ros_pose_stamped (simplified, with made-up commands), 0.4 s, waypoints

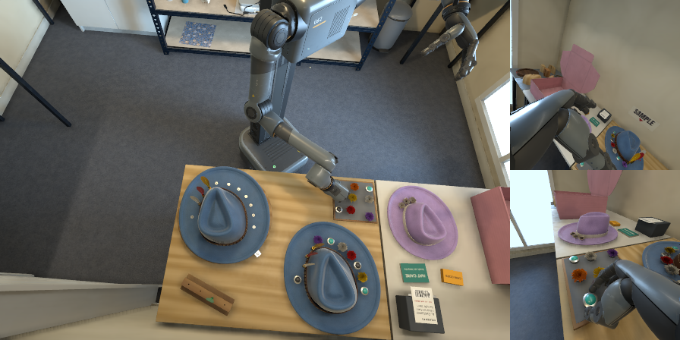R 567 -169 873, -16 47 -87, 98 16 -9, 14, tips 16 25 124, 25 67 125, 6 44 69, -13 41 61. L 499 76 1392, 20 -83 -52, -96 -27 5, 96, tips 17 13 122, 29 -106 123, 6 -107 125, -18 -107 121. Base. Camera 638 -725 1963, -30 26 -92, 59 81 4
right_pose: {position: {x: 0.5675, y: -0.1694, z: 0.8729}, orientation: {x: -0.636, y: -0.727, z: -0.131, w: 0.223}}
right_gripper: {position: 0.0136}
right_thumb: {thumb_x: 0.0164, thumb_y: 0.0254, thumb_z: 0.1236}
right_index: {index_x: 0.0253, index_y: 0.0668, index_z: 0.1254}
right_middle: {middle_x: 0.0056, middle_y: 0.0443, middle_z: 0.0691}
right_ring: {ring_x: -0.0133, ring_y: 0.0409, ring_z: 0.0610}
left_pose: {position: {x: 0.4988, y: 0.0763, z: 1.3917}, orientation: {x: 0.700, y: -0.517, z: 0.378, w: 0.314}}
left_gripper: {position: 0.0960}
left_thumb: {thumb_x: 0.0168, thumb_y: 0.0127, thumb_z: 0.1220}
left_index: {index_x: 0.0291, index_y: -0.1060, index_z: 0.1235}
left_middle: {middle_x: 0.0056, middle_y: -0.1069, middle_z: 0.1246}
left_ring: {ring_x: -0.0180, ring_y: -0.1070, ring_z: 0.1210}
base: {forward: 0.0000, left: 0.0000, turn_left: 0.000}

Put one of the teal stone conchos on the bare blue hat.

right_pose: {position: {x: 0.5616, y: -0.1774, z: 0.9129}, orientation: {x: -0.642, y: -0.722, z: -0.133, w: 0.223}}
right_gripper: {position: 0.0000}
right_thumb: {thumb_x: 0.0169, thumb_y: 0.0311, thumb_z: 0.1227}
right_index: {index_x: 0.0248, index_y: 0.0623, index_z: 0.1244}
right_middle: {middle_x: 0.0056, middle_y: 0.0442, middle_z: 0.0690}
right_ring: {ring_x: -0.0132, ring_y: 0.0408, ring_z: 0.0609}
left_pose: {position: {x: 0.4995, y: 0.0760, z: 1.3912}, orientation: {x: 0.700, y: -0.518, z: 0.378, w: 0.314}}
base: {forward: -0.0012, left: 0.0000, turn_left: 0.000}
